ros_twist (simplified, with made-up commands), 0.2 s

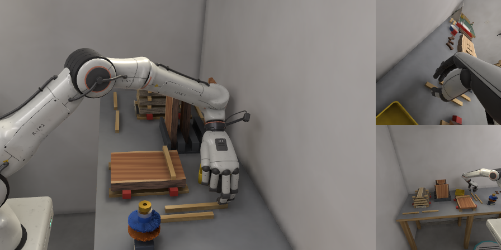R 692 126 59, 0 1 -100, -1 -100 -1, 30, tips 21 41 177, 34 92 178, 9 92 178, -14 57 94, -31 56 84. Base. Camera 355 -755 741, 21 87 -44, 98 -20 8

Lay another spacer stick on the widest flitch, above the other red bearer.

twist: {linear: {x: -0.004, y: -0.003, z: -0.035}, angular: {x: 0.00, y: 0.00, z: 0.00}}
gripper: {position: 0.030}
thumb: {thumb_x: 0.000, thumb_y: 0.000, thumb_z: 0.000}
index: {index_x: 0.000, index_y: 0.000, index_z: 0.000}
middle: {middle_x: 0.000, middle_y: 0.000, middle_z: 0.000}
ring: {ring_x: 0.000, ring_y: 0.000, ring_z: 0.000}
little: {little_x: 0.000, little_y: 0.000, little_z: 0.000}
cmd_vel: {linear: {x: 0.000, y: 0.000}, angular: {z: 0.00}}
